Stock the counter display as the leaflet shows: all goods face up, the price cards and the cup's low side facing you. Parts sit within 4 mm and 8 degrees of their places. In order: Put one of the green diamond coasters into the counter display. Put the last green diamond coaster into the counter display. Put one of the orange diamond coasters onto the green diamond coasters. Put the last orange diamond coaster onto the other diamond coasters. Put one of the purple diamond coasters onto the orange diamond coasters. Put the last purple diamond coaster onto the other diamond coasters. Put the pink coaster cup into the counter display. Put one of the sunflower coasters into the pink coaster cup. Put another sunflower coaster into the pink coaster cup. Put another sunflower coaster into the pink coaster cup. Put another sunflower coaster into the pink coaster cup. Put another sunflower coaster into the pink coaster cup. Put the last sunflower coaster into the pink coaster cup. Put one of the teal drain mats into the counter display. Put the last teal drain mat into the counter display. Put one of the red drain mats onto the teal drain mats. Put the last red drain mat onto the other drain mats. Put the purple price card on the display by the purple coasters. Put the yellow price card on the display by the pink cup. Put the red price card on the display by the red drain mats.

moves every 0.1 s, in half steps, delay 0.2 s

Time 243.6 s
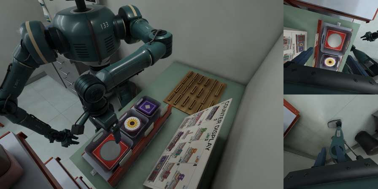C545 R373739370532591525456491589030e340616353 L462617317499600499422499562110e515560372

done
